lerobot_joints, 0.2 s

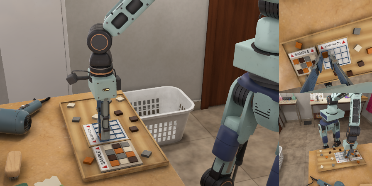R joints 4 56 -22 84 26 45 -16, 573 -175 47, 0 0 -100, -34 -94 -1, 23. Torso joints 432. Base. Camera 1099 660 653, -55 -70 -44, -79 62 0
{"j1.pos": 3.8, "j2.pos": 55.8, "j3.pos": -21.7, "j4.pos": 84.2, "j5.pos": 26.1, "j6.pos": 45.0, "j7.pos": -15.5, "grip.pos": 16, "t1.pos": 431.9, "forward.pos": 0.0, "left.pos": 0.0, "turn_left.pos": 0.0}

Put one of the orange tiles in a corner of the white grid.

{"j1.pos": 3.7, "j2.pos": 56.5, "j3.pos": -21.7, "j4.pos": 83.7, "j5.pos": 25.8, "j6.pos": 44.7, "j7.pos": -15.6, "grip.pos": 15, "t1.pos": 432.0, "forward.pos": 0.0, "left.pos": 0.0, "turn_left.pos": 0.0}
